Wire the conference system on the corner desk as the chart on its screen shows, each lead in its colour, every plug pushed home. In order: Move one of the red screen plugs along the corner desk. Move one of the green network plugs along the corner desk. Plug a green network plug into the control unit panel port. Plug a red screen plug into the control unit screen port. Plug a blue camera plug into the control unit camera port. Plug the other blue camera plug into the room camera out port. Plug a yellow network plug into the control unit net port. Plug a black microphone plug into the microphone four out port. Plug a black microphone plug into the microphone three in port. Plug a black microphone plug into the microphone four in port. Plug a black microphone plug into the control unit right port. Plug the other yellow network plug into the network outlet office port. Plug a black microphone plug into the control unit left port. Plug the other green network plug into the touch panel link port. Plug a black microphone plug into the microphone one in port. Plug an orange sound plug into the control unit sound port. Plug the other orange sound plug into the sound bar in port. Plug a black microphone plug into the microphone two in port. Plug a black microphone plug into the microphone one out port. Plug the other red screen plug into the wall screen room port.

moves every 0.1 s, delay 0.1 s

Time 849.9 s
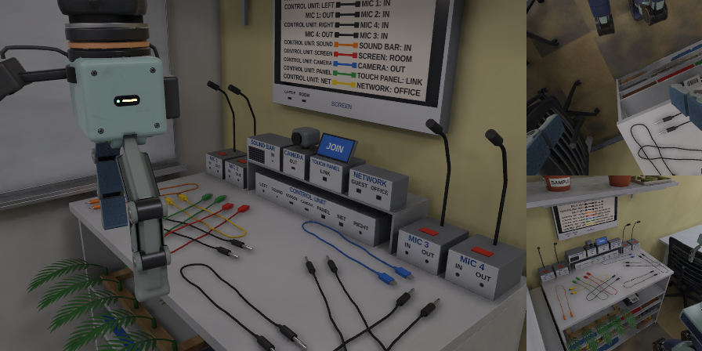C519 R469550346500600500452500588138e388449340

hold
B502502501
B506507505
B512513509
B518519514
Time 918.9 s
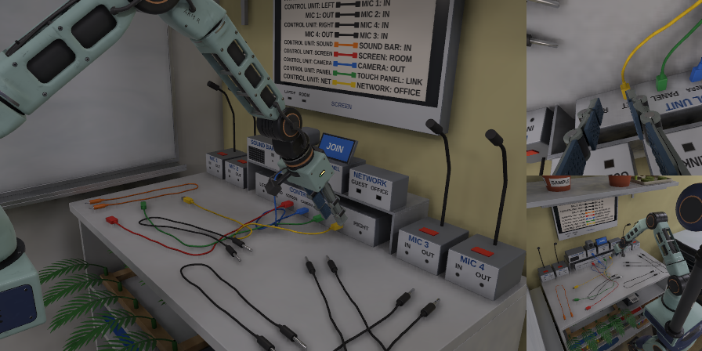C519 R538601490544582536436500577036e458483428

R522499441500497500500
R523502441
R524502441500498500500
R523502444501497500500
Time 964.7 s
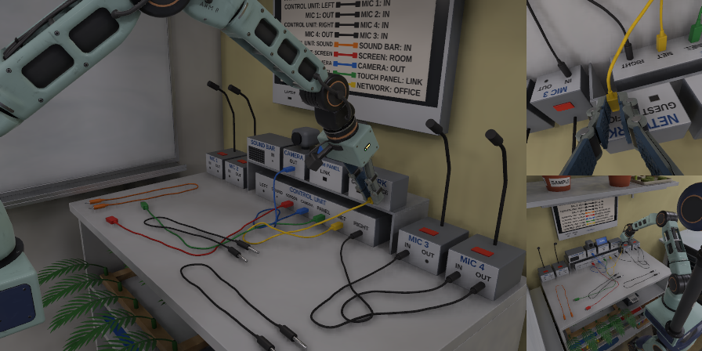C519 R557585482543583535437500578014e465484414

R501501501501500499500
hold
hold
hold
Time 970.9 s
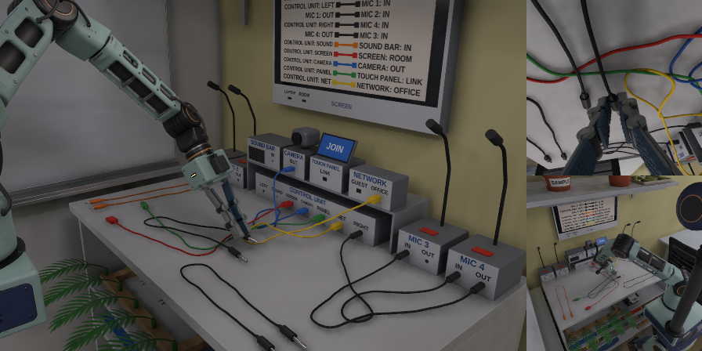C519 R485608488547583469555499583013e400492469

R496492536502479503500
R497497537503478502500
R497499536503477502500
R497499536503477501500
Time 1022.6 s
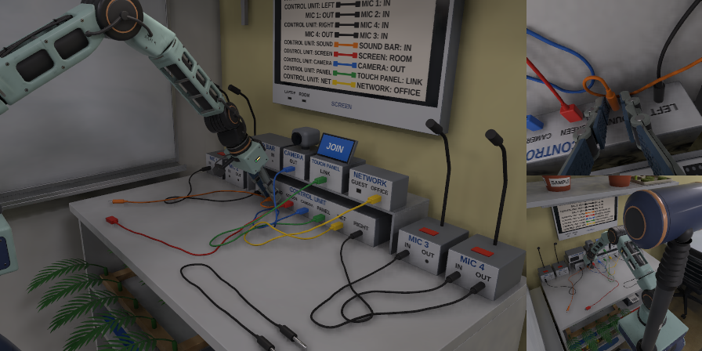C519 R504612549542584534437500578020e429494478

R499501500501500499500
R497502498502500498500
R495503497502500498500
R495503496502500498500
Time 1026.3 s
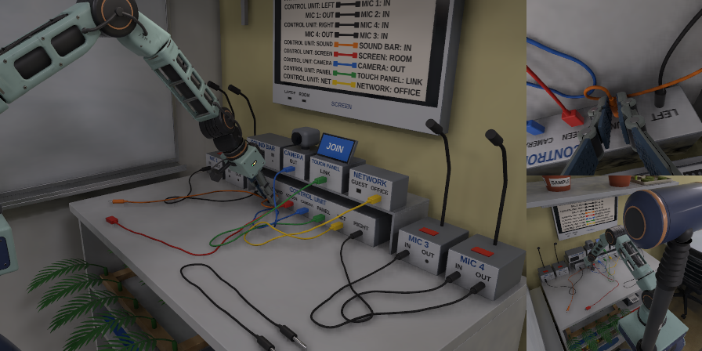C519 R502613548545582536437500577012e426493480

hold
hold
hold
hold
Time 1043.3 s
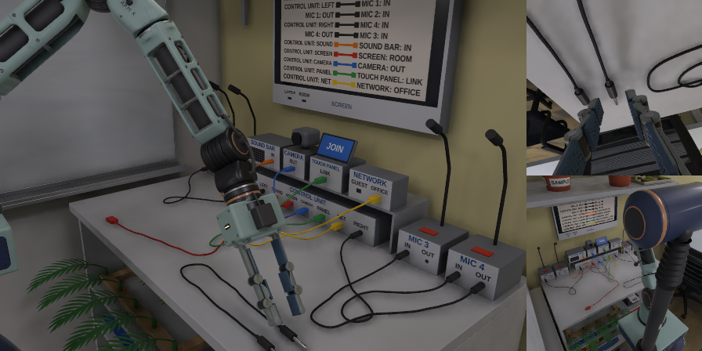C519 R507610411534582454579500561036e433482455

R501510501e504508507
Re502504503
R500503500500500500500
hold
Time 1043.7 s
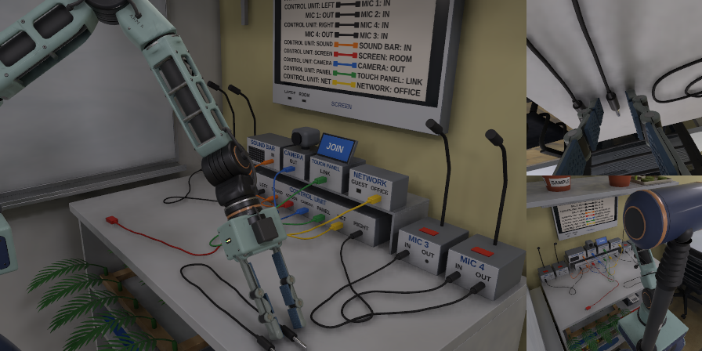C519 R508615411535582454580500561036e435485457

hold
R500503500500500500490
R500503500500500500490
R500503500500500500490
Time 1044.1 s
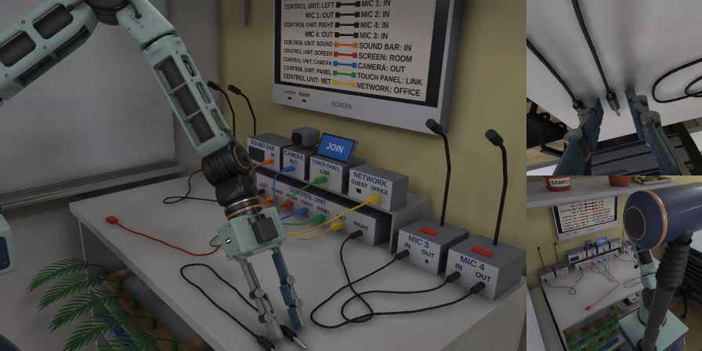C519 R508615411535581454580500561036e435486458

R500503500500500500490
R500502500500500501490
R500502500501500501478
hold
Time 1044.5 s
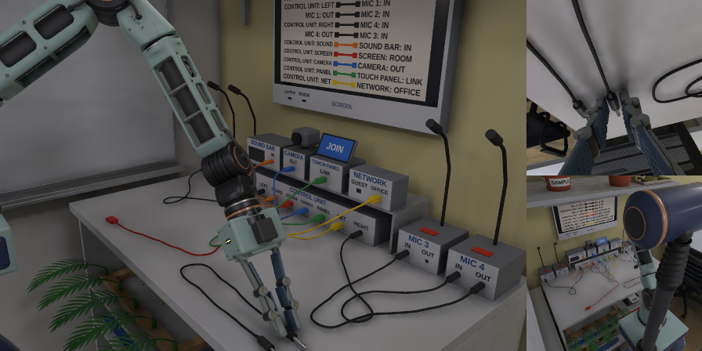C519 R508615411535581454580500561017e435486458

R499502499500500500500
hold
hold
R498494501
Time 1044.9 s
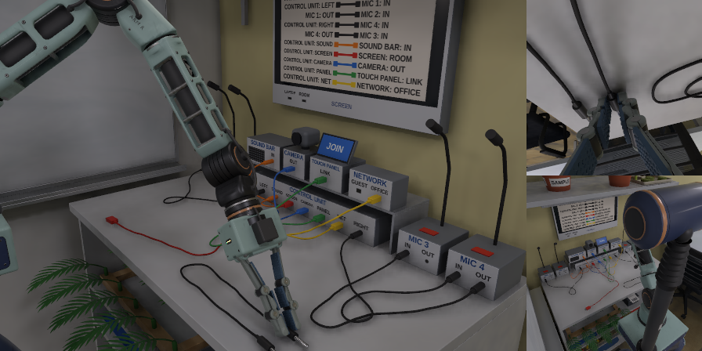C519 R508615411535582454580500561013e435486458

R497480503
R495468513500498501500
R490464527501495503500
R486468540502492504500
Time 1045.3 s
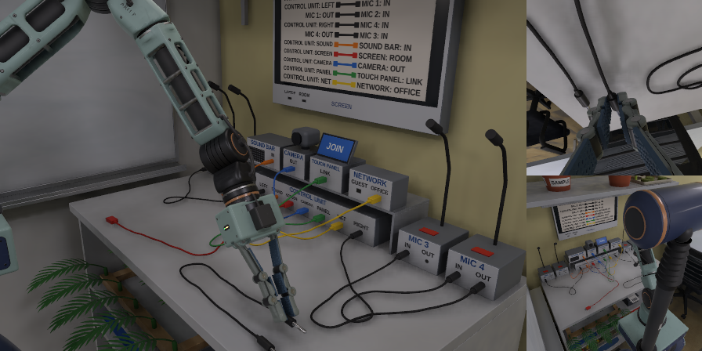C519 R506607413535582455579500562013e431479455

R484475548502490504500e475475490
R484484552502488505500
R484490554502487505500
R483495556503485505500
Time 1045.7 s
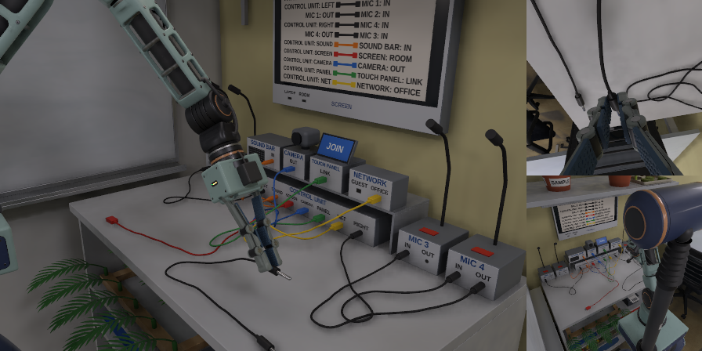C519 R500596433537585462568503573013e420468451

R482498556503485504500
R482500554503485504500
R483500556503484503500
R483501556503484503500
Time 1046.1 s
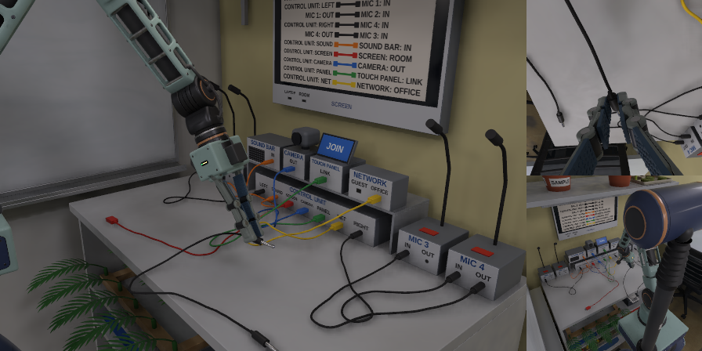C519 R492594457539588474550503587013e413465453

R483501555502484502500
R483500554502484502500e496500506
R483500555503484501500e497500505
R483500554503484501500
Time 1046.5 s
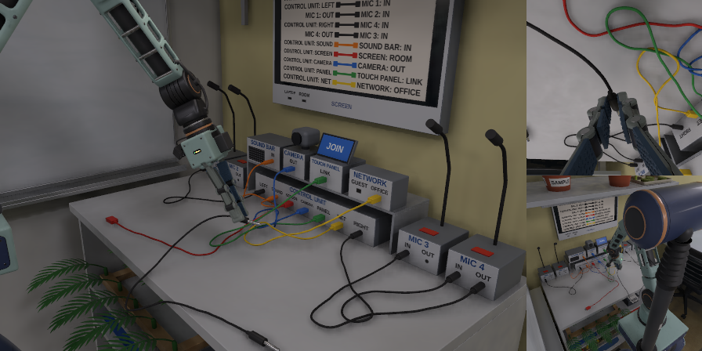C519 R484595481541590487527502596013e410464457

R483501554502484500500
R482501555502484499500
R483501555502484499500
R483500554502484499500
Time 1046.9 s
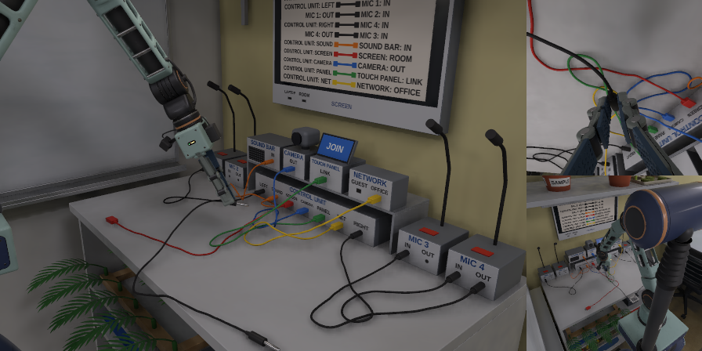C519 R476595505543591500503499600013e408465462

R483500555502484498500
R483501554502485497500
R483500555502484496500e497509517
R483500554502484496500
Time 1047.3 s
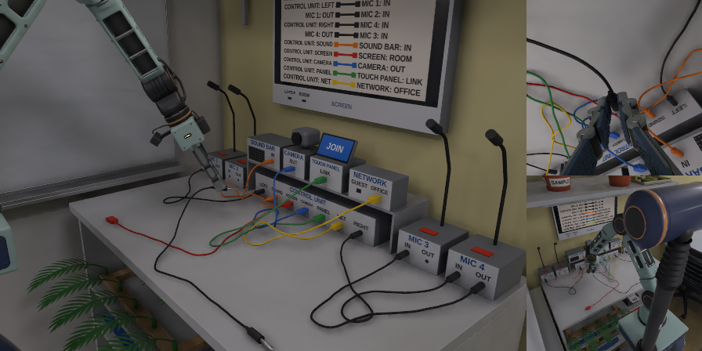C519 R468595529544589512479497598013e407469470

R483501554502485496500
R482503555502485495500
R482505556502485495500
R483509554502486495500
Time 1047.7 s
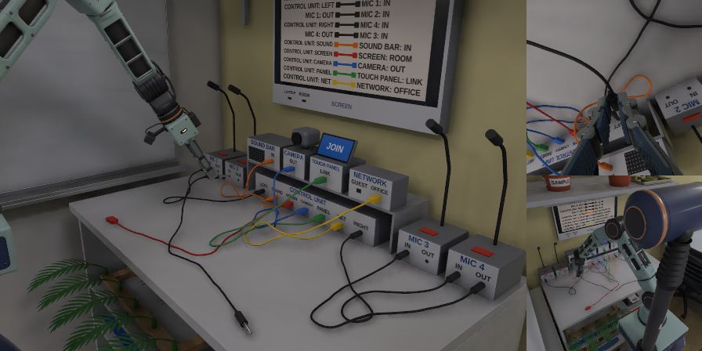C519 R460596553545586524456497590013e405474479

R484515553502487494500
R489521549502489495500e496529529
R495525545502491496500e501533527
R503525534501494497500
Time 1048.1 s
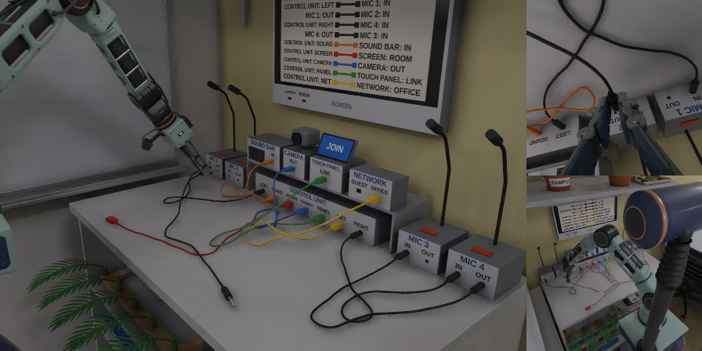C519 R453602576545582534440500580013e402485491

R508522520
R509515509
hold
hold
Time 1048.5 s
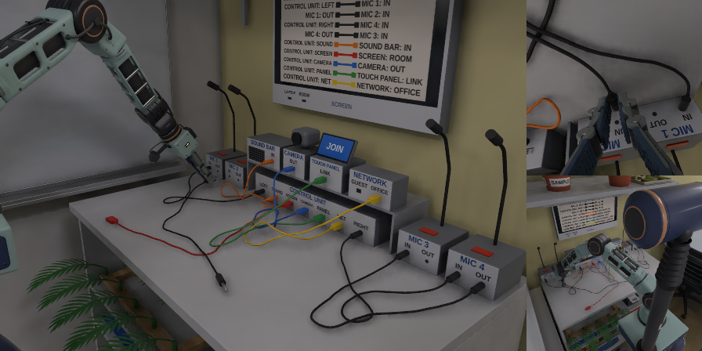C519 R455612587546581537436501577013e404496498

hold
hold
hold
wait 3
R502500500
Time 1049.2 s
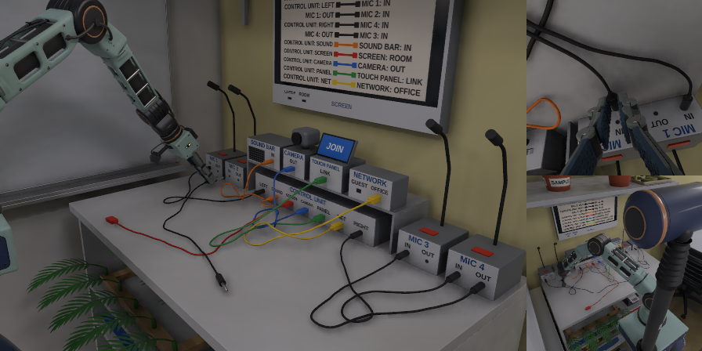C519 R455612587546581538436501577013e404496498

R504500500500501500500
R505500500
R506499500
R506498500500501500500
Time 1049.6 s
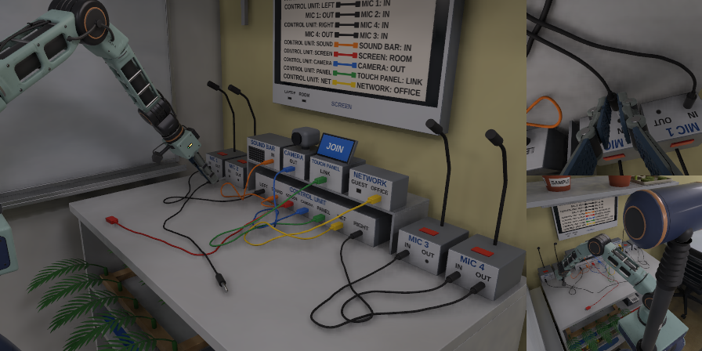C519 R457612587546581537437501577013e405497498

R505499501
R504500502
R505500503
R505499503
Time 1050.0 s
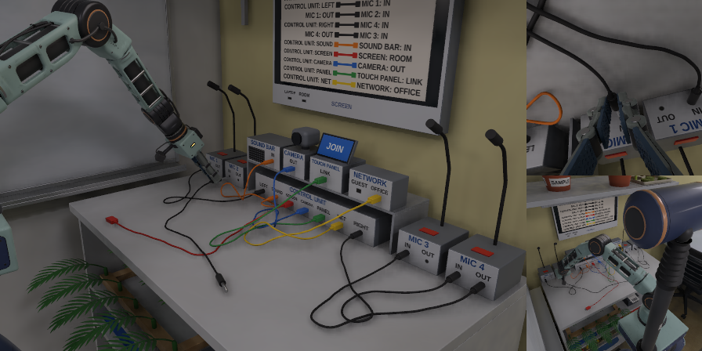C519 R459611587546581537437501578013e407498498

R505499503
R504500503
R505500504
R506501503
